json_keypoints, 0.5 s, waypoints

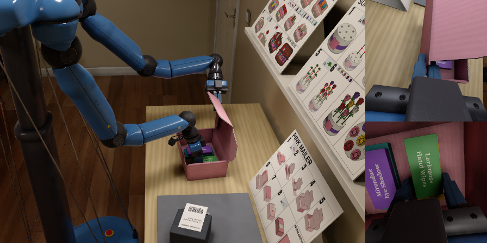R 528 -1 31, 26 3 -97, 10 -100 0, 59. L 624 154 203, -4 -75 -66, -100 -3 9, 7. Base. Camera 321 -1268 1049, 9 84 -54, 100 -10 1
{"right": {"points": [496.5, -3.9, 146.7, 523.8, 38.6, 30.9, 531.4, -39.6, 30.7]}, "left": {"points": [627.8, 243.8, 281.8, 610.1, 153.4, 203.7, 637.0, 154.1, 201.4]}, "base": [0.0, 0.0, 0.000]}

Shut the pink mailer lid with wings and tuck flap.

{"right": {"points": [496.5, -4.3, 165.2, 523.6, 40.5, 49.4, 531.8, -43.0, 49.4]}, "left": {"points": [628.1, 243.4, 280.8, 614.0, 153.2, 202.3, 633.9, 153.8, 200.5]}, "base": [0.0, -0.1, 0.000]}
